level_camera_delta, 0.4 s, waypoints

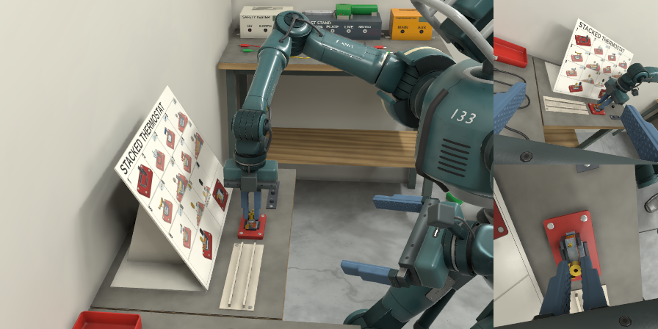R -5 708 1138, 0 100 0, 99 0 -11, 13. L 160 485 718, -78 23 58, 48 -37 79, 110. Base. Camera 754, -1 46 89, 100 2 0

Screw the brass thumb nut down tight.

R500500500500500500515 L500500500 B500500500
